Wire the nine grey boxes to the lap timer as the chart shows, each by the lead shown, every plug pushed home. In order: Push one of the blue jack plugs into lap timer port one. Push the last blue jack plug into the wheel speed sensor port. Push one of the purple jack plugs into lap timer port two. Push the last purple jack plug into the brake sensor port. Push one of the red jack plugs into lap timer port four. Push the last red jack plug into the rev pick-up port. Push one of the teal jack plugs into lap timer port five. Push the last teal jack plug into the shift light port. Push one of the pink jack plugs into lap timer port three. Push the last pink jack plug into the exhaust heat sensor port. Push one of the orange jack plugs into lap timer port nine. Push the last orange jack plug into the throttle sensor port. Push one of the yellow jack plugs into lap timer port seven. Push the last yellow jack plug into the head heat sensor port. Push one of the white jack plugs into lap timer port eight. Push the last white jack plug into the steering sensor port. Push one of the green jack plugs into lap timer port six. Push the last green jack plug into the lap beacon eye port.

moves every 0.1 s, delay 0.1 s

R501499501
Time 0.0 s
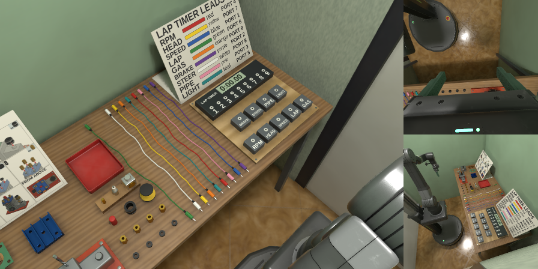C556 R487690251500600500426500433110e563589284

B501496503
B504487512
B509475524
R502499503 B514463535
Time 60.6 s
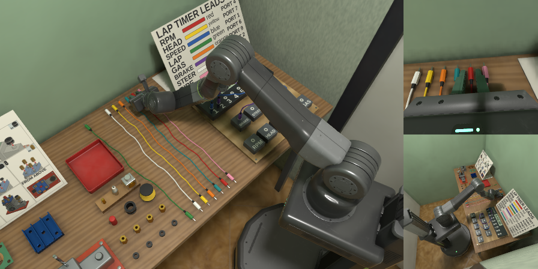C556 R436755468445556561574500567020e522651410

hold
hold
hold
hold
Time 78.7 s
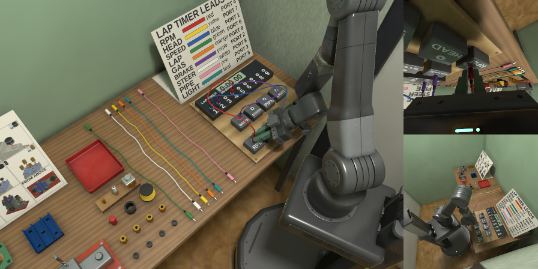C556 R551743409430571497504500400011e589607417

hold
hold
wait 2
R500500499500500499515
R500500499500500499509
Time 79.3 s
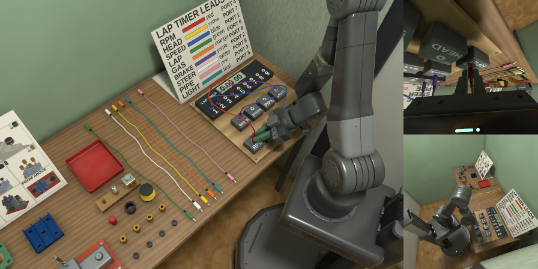C556 R551743409429571497504500400011e590607417

hold
hold
hold
hold
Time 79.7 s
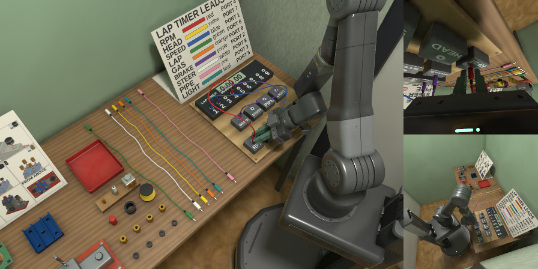C556 R551743409430571497504500400026e589607416

R500498499
R504495499500500498500
R508490499501500496500
R512484500501500494500
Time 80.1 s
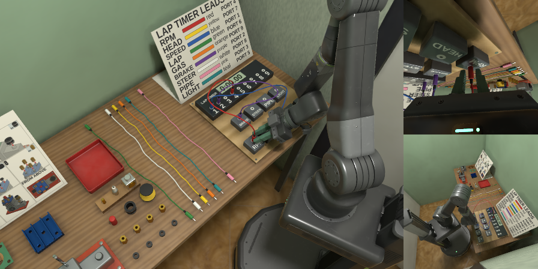C556 R551742409431572497504500400020e589605414

R514477500502500493500
R508468501507500497500
R501459503513499501500
R498449504519495502500
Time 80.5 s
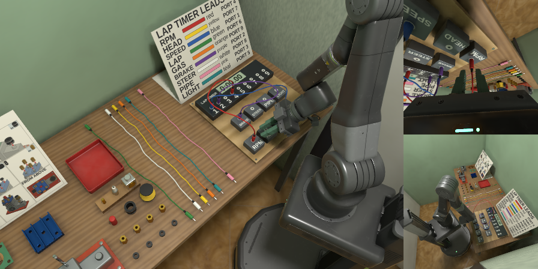C556 R556732410436577501504505400020e593594394

R497440504524490501500
R496437504527485499500
R492439506528482496500
R483442507527479493500
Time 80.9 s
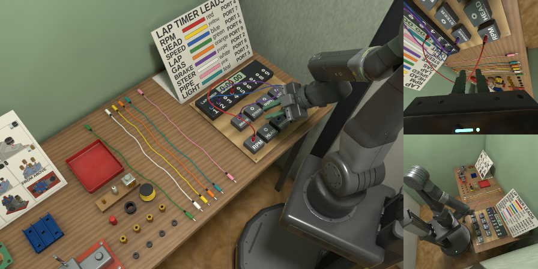C556 R555707412434573518518539410020e603584352

R472448507525476490500
R458461507521474487500
R448474507518474485500
R443487506517477484500
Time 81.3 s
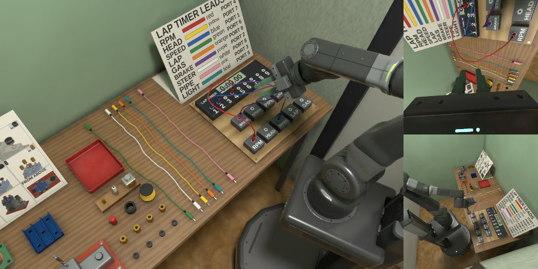C556 R546686414436573523549562438020e616586335

R442497504517479484500
R443502503518481484500
R445504503519483486500
R447505503520485488500
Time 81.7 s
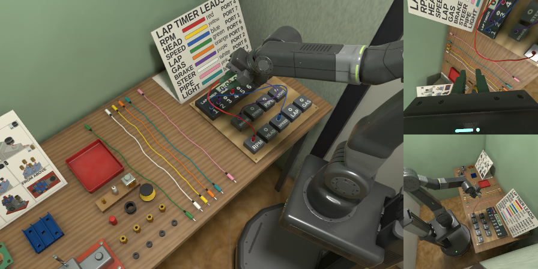C556 R518681417450583524582554482020e606584350

R448505504520486490500
R448506505519487492500
R449509507519488493500
R450513510519489494500
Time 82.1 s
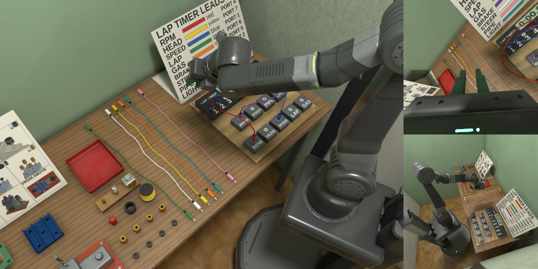C556 R494682418457581539590540516020e586586357

R452518513518489495500
R455523518516490495500
R459529522514491495500
R463535527513491496500
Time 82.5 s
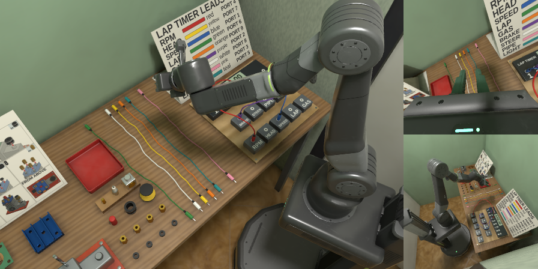C556 R471689423456573553588524540020e564592363

R466539531512491496500
R470543534510491497500
R473546536509492498500
R474547537508493498500
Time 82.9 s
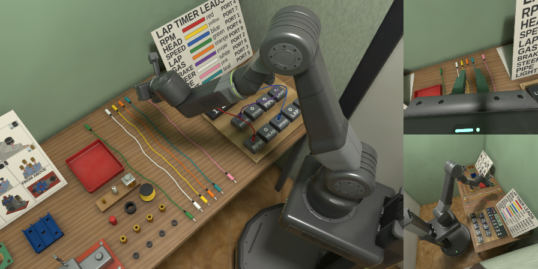C556 R454706434452565559582510556020e544606376

R474547536507493498500
R475548536506493499500
R478548534504495500500
R482544529502498500500
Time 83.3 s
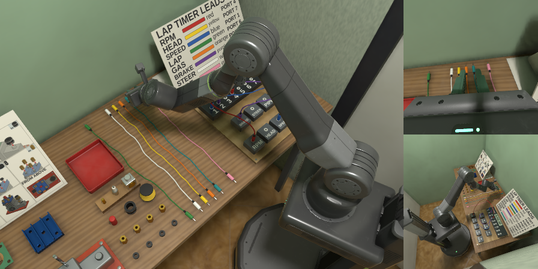C556 R441726449447559560576501565020e530624391

R487539523
R493531517
R498523511500501500500
R500511506
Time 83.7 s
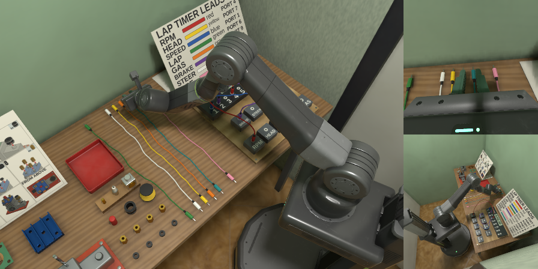C556 R433743458446558560574500567020e522641400

R501503502
hold
R502500500
R501502501
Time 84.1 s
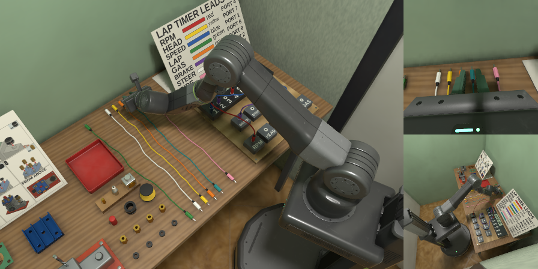C556 R432746460446558561575500566020e521644401

R500508503
R498514504500499500500
R497516505
R498515504
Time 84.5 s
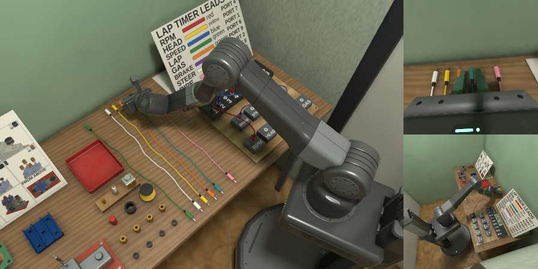C556 R432751461446559560574500567020e520647403

R499510503
R499506502
hold
hold
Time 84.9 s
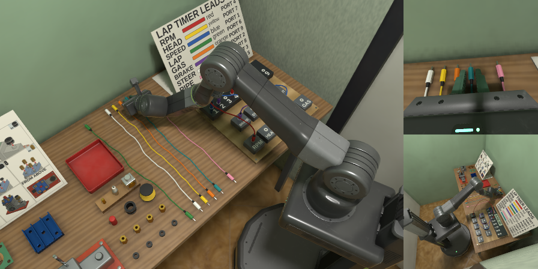C556 R431755462446558560574500567020e519652405

R501502500500500500480
hold
hold
hold
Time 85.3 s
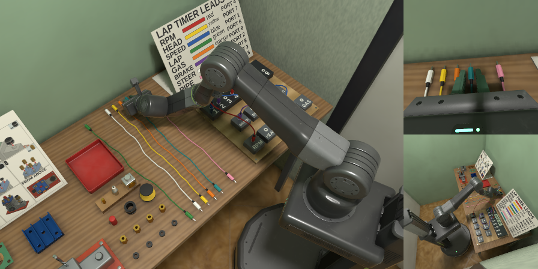C556 R431755462445558560574500567020e519652405

hold
hold
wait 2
R502491497500500500500
R504478495501500500500
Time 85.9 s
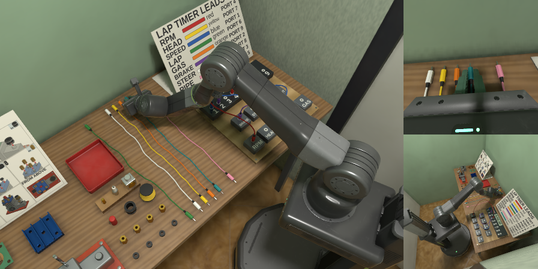C556 R431755462445558560574500567011e519652405

R506462494504502501500
R508452492506504500500
R511445490507507499500
R516441490508510498500
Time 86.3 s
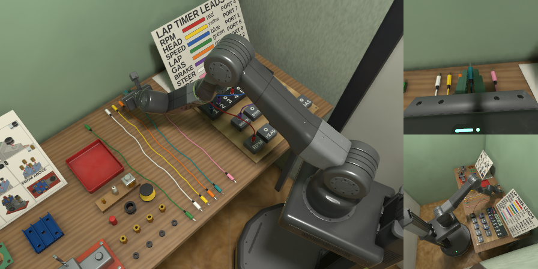C556 R432743461446555564575498566011e522641400

R525443491508512495500
R534448492507514491500
R544456493504517488500
R552466494500519485500
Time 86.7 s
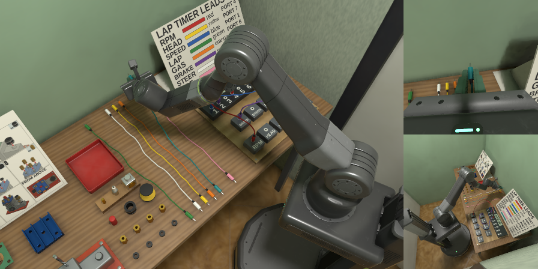C556 R443715456462550578585485551011e527624386

R557476497495520483500
R559484498491521482500
R560489500485521482500
R560493501479520484500
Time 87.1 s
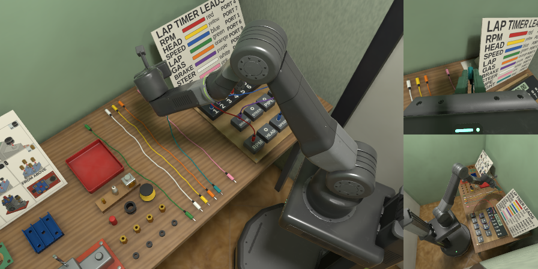C556 R464705455494558581590468530011e533614377

R560497504474519487500
R558500507470517490500
R556504509466515495500
R554506511465514499500
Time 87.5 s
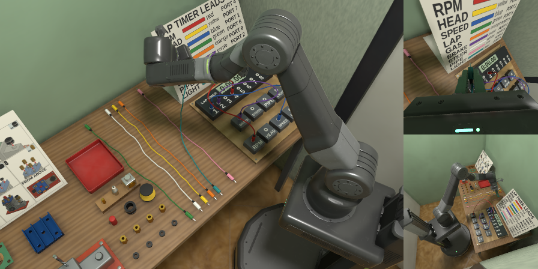C556 R493702457531581549588455517011e540610382

R552509515465512504500
R551513517465511508500
R552517518466510511500
R552521519468509514500
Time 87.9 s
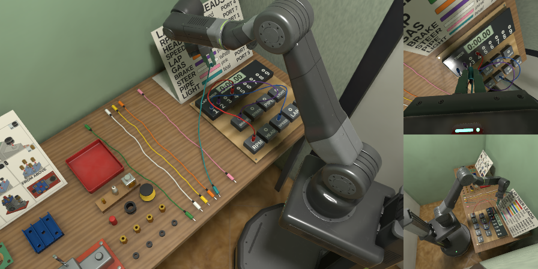C556 R516707463532595495593470521011e549613400

R549530517470509515500
R543538514473508514500
R529542507482505508500
R515541500490503501500
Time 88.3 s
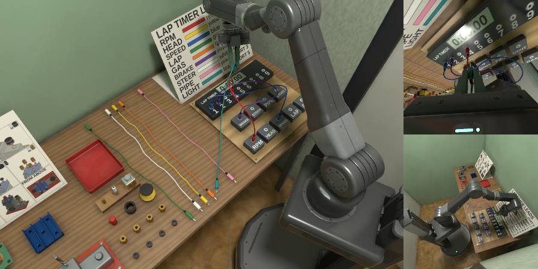C556 R537720471508586449599500516011e560625424

R506532496495501497500
R504523497497500497500
R502512498
hold
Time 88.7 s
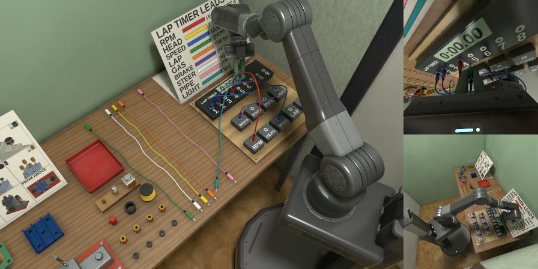C556 R541735471507579440599501513011e559636433

hold
hold
R500500499
R500502499
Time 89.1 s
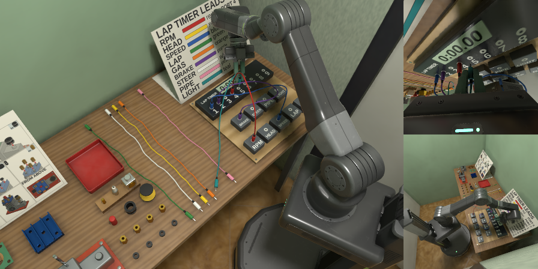C556 R541736471508579440599500513011e559637433

R501504499
R501505499
R500505499
R500505499
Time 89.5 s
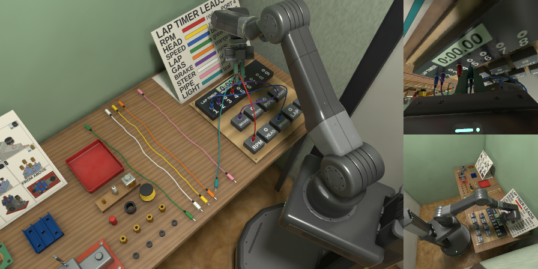C556 R542738472508579439599500513011e559638434

R500504499
R501504499
R501505499
R500506499
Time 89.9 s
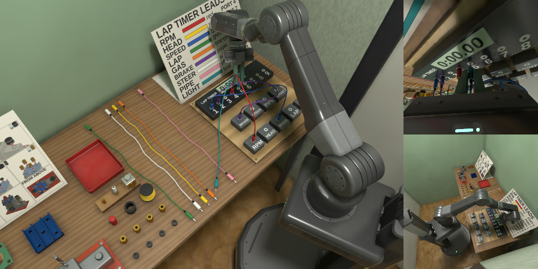C556 R541740472508579439599500513011e558640434

R500506499
R500506499
R500507499
R500508499
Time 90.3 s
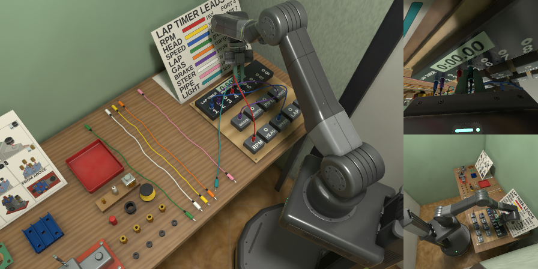C556 R541742472508579439599500513011e558641435

R500506499
hold
R500504499
R500502499
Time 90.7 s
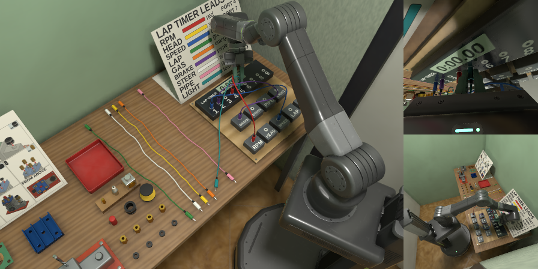C556 R541743472508579439599500513011e558642435

hold
hold
R500499499500500500500
hold
hold
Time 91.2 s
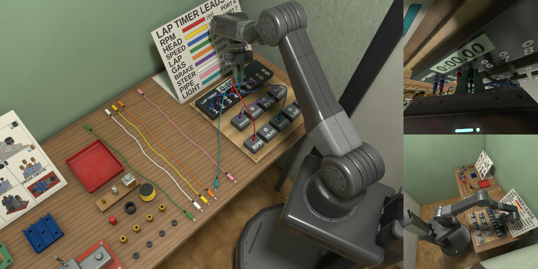C556 R541743472508579439599500513011e558642435

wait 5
R500499499500500500515
R500499499500500500509
hold
hold
hold
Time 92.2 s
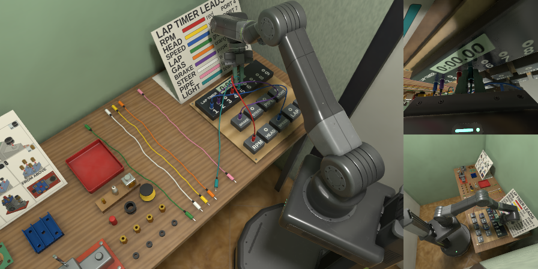C556 R541743472508579439599500513018e558642435

hold
R501499499
R501496502503500501500
R500491506505500501500
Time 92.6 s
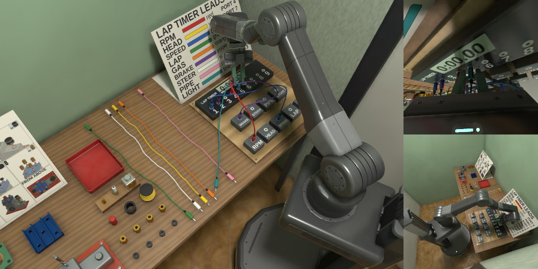C556 R541743472508579439599500513020e558642435

R499484509507500501500
R498477511509500501500
R499468507508500502500
R500460502506501503500
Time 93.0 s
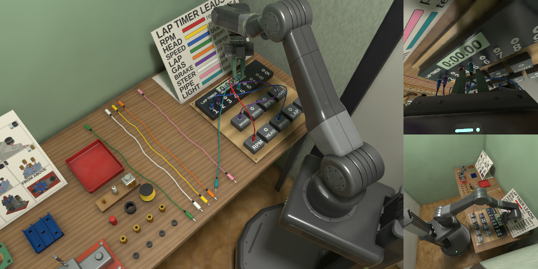C556 R541735476506585448599501513020e559635432

R501450501507502503500
R500441501509505503500
R499438500510513503500
R499439497509521503500
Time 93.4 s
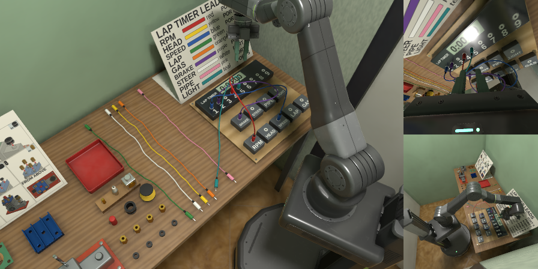C556 R540712477499591459600504506020e565620422

R498441489507526502500
R495444479505529501500
R491455464500531500500
R489468453496531500500
